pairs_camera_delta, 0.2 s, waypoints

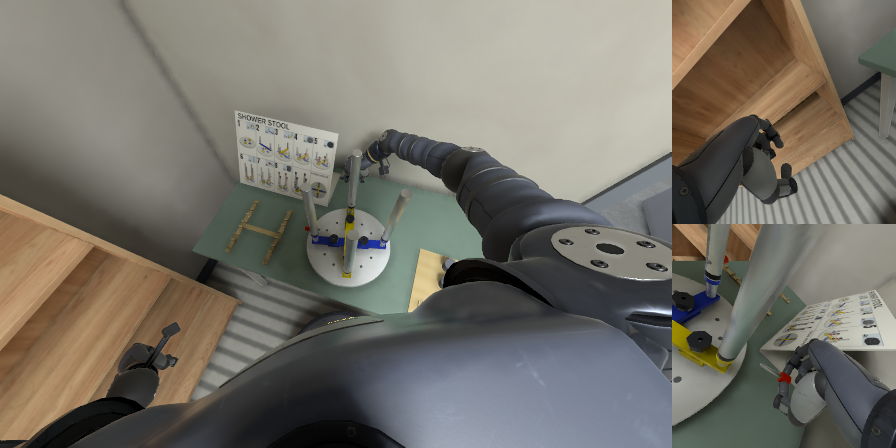R 67 -162 879, 0 49 87, -100 -7 3, 1, tips 18 35 105, 19 58 107, 6 45 63, -10 43 56, -22 42 51. L -456 347 595, 0 47 88, 94 30 -16, 14, tips 17 -27 106, 17 -67 108, 6 -44 74, -10 -40 66, -21 -39 60. Base. Head -20 62. Camera 821, 0 -47 -88

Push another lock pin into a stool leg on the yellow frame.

R: position x=+1 y=+0 z=+0 grip=-1 thumb thumb_x=+3 thumb_y=+20 thumb_z=-11 index index_x=+5 index_y=-22 index_z=-15 middle middle_x=+0 middle_y=+0 middle_z=+0 ring ring_x=+0 ring_y=+0 ring_z=+0 little little_x=+0 little_y=+0 little_z=+0 | L: position x=+1 y=+0 z=+0 grip=-1 thumb thumb_x=-1 thumb_y=+0 thumb_z=+0 index index_x=+0 index_y=+0 index_z=+0 middle middle_x=+0 middle_y=+0 middle_z=-1 ring ring_x=+0 ring_y=+0 ring_z=-1 little little_x=+0 little_y=-1 little_z=+0 | base forward=+0 left=+0 turn_left=+0.0 | head pan=+0.1 tilt=+0.0
